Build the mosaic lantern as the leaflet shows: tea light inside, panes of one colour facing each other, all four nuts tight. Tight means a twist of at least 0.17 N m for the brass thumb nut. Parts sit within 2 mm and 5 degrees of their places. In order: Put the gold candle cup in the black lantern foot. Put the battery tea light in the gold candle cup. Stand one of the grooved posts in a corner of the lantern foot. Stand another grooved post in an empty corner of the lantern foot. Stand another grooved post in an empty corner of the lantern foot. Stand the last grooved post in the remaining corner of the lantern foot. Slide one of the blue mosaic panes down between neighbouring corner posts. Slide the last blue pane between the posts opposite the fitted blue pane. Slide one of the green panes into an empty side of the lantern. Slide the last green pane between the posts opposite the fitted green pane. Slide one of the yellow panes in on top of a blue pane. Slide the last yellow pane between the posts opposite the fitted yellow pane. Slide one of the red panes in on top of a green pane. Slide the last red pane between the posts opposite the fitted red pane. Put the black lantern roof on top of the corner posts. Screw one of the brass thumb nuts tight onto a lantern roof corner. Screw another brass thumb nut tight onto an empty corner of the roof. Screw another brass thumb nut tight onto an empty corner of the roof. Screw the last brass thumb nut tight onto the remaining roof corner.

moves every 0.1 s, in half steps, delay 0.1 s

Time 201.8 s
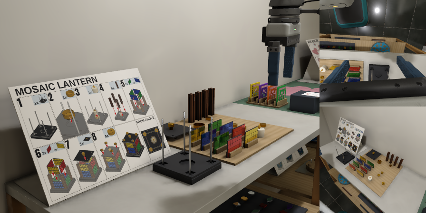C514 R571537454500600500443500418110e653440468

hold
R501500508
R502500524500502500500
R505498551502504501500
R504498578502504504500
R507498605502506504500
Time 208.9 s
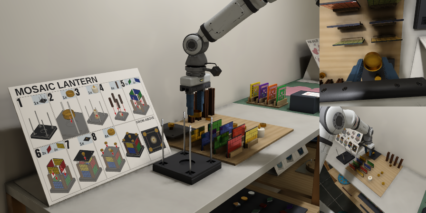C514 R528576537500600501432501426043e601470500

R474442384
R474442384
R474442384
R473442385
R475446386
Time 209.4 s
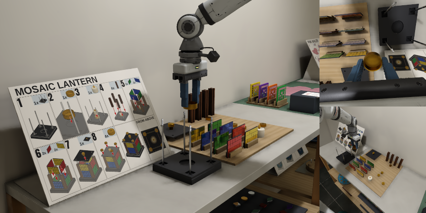C514 R522561507500600501432501426043e603463484

R476458395
R479472407
R486494432
R491512456
R494522478
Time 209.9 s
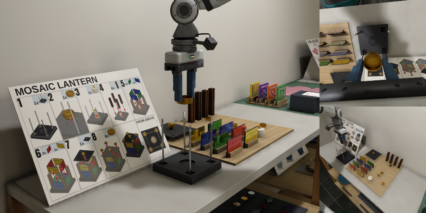C514 R516554483500600501432501426043e602463475

R499520492
R501512498
hold
hold
hold
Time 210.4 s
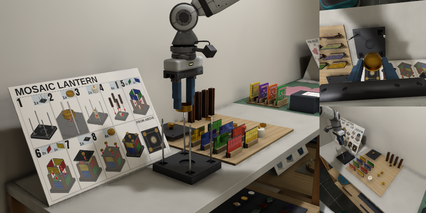C514 R516558482500600500432500426043e601464474

R503504502
R508512506
R511528508498500499500
R511544508
R507564508
R505580504500502500500
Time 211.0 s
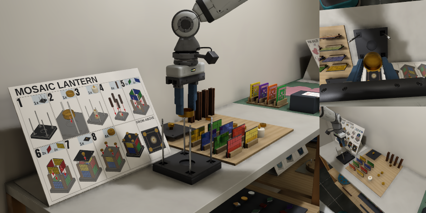C514 R518565483501600500432500426043e599466476

R503588502
R503588500
R500582500
R501572498
R501554498
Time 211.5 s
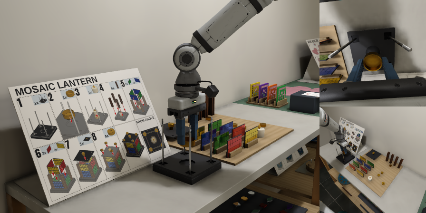C514 R518587484501600500432500427043e591474476

R501532498
R500514500
hold
hold
hold
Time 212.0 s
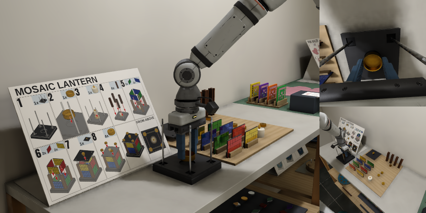C514 R518594483501600500432500427043e589476477

R500502500
R500508500
R499514502
R499514502
R499512502
R500510500
